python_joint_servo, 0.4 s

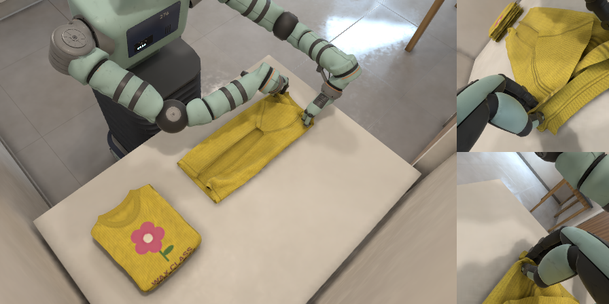R joints 84 0 -63 68 88 -67 5, 434 247 14, 0 3 -100, 0 100 3, 3, tips 14 35 101, 17 50 104, 4 51 104. L joints 54 44 -15 74 119 -111 -30, 577 251 14, 0 1 -100, -6 100 1, 2, tips 14 -35 101, 17 -48 104, 4 -50 104. Torso joints 156. Base. Camera 861 -428 996, -33 36 -87, 69 73 4
right.servo_j([1.470, 0.002, -1.092, 1.184, 1.543, -1.170, 0.088])
right.gripper.move(0.003)
right.move_thumb(0.014, 0.035, 0.101)
right.move_index(0.017, 0.050, 0.104)
right.move_middle(0.004, 0.051, 0.104)
left.servo_j([0.937, 0.763, -0.268, 1.299, 2.085, -1.944, -0.517])
left.gripper.move(0.002)
left.move_thumb(0.014, -0.035, 0.101)
left.move_index(0.017, -0.048, 0.104)
left.move_middle(0.004, -0.050, 0.104)
torso.move(0.156)
base.move(0.000, 0.000, 0.000)

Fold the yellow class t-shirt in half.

right.servo_j([1.462, 0.017, -1.094, 1.200, 1.544, -1.175, 0.090])
right.gripper.move(0.000)
right.move_thumb(0.016, 0.055, 0.092)
right.move_index(0.017, 0.032, 0.097)
right.move_middle(0.004, 0.042, 0.101)
left.servo_j([0.941, 0.752, -0.275, 1.297, 2.072, -1.935, -0.514])
left.gripper.move(0.000)
left.move_thumb(0.016, -0.055, 0.091)
left.move_index(0.017, -0.033, 0.097)
left.move_middle(0.004, -0.043, 0.101)
base.move(0.000, 0.000, -0.001)
